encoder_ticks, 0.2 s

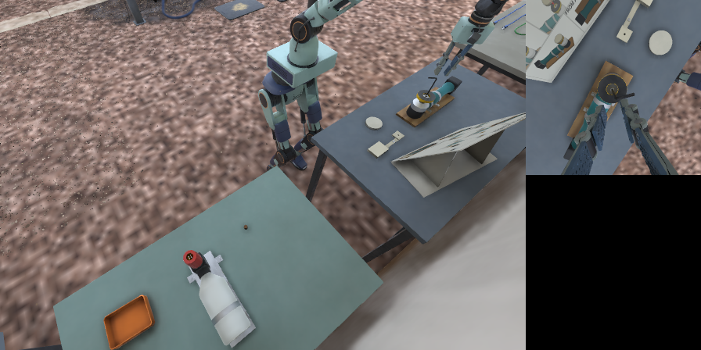R joints -13 41 39 72 -25 75 -83, 502 337 1073, -1 -1 -100, -72 -69 1, 26. Torso joints 387. Base. Camera 780 -755 1690, -43 29 -86, 59 81 -2
1901,2518,2491,2871,1761,2907,1108,26,387,0,0,2048

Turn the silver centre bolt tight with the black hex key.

1943,2530,2559,2886,1715,2916,798,26,387,0,0,2048
